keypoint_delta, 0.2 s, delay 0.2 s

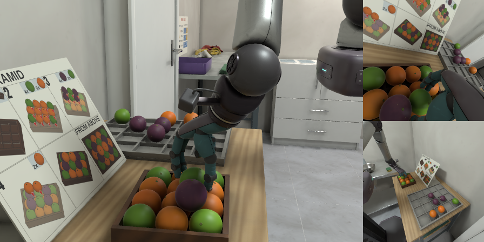R 26 281 635, 0 100 0, -61 0 79, 59, tips 15 10 124, 24 84 126, 7 83 125, -10 40 59, -22 42 53. Base. Camera 1205, 0 27 96, 100 -1 0

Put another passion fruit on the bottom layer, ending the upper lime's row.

R496465520503499495496499506t500497500i500503500m500504500r500500507l501498505 B500500500
